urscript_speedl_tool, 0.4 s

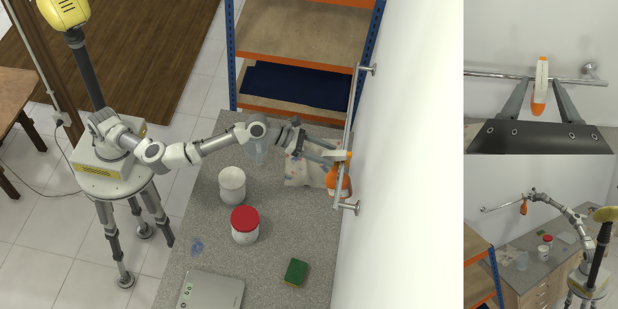R 266 1224 867, 92 32 -23, -24 1 -97, 50. Camera 1739, -2 81 58, 100 3 0

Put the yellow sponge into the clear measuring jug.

speedl(in_tool([-0.025, 0.007, -0.160, -0.04, -0.06, 0.02]), a=5)
rq_move(106)
